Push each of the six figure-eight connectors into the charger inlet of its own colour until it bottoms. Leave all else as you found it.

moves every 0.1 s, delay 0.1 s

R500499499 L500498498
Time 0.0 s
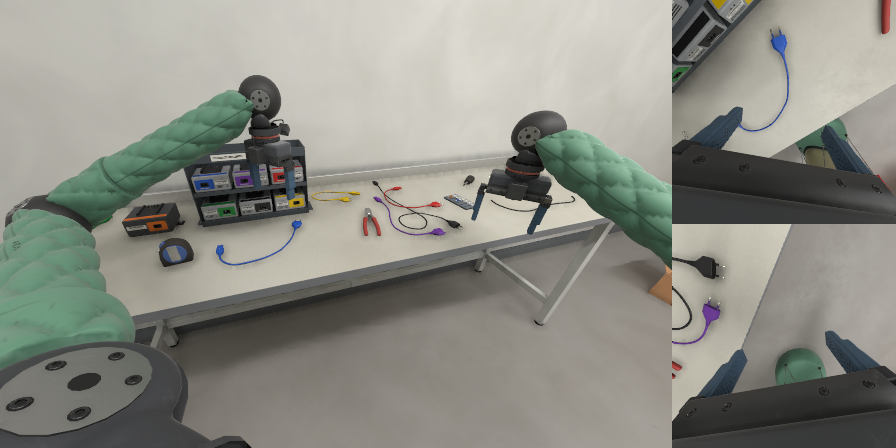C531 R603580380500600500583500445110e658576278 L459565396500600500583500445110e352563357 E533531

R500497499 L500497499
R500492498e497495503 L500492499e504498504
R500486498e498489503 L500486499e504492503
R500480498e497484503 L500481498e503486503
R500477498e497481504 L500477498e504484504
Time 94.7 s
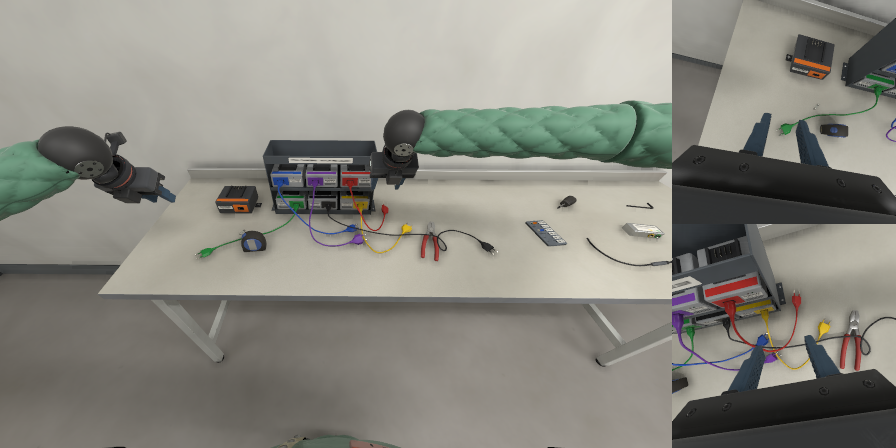C543 R540598393500590544600500499061e660538322 L388597377500585552600500499036e306568254 E500543

R534489478
R519494488
hold
hold
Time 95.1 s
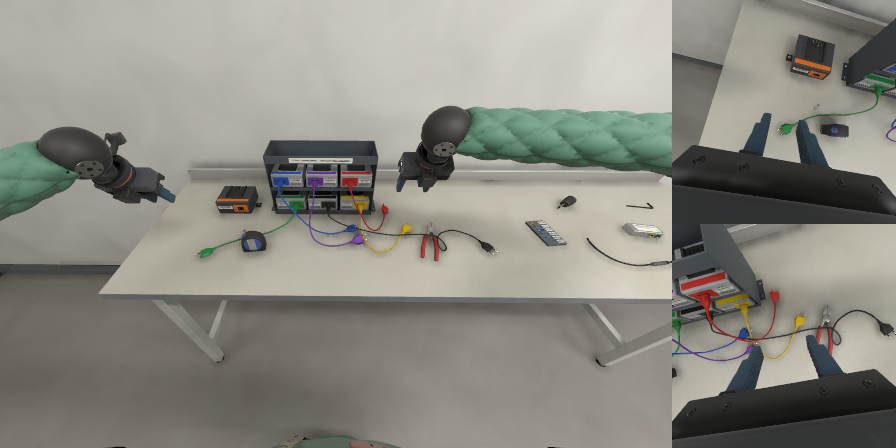C543 R551595386500590544600500498061e667538313 L388597378500585552600500499036e305568255 E500543

R501499499
hold
hold
hold
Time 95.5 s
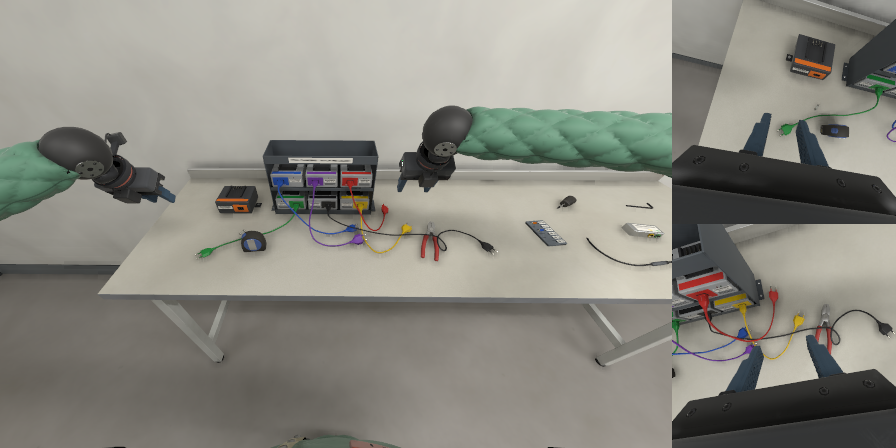C543 R552595385501590544600500498061e668538312 L388597377500585552600500499036e306568254 E500543

hold
hold
hold
hold
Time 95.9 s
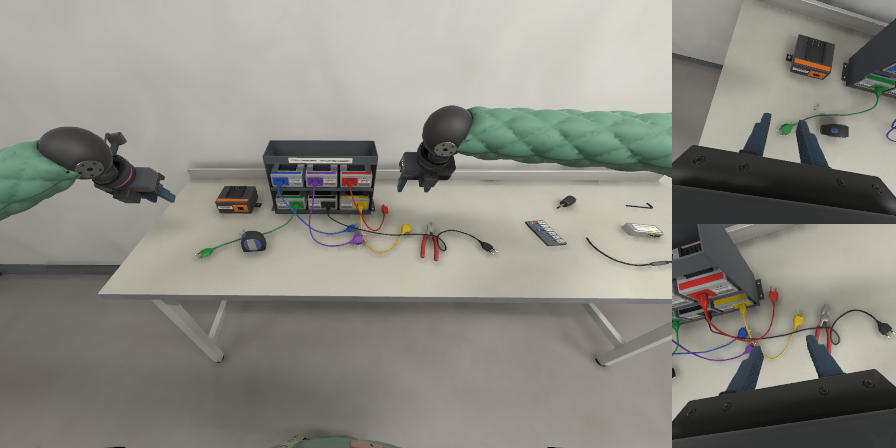C543 R552595386501590544600500498061e668538313 L388597378500585552600500499036e306568255 E500543

hold
hold
hold
hold
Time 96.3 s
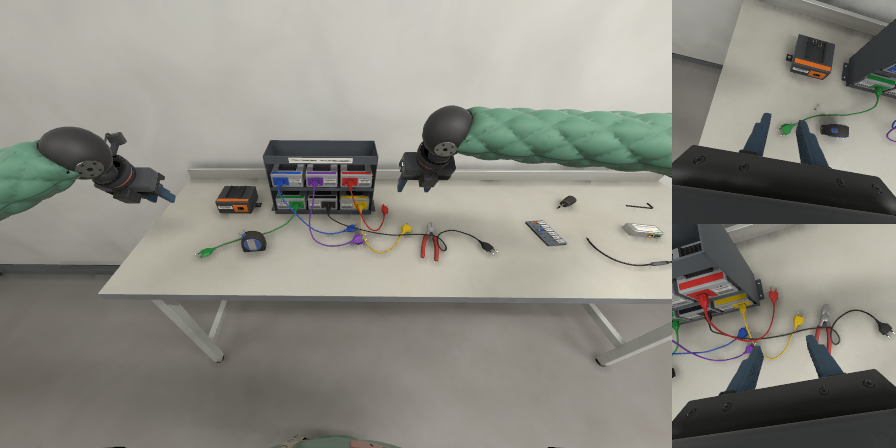C543 R552595386501590544600500498061e668538313 L388597377500585552600500499036e306568255 E500543

done
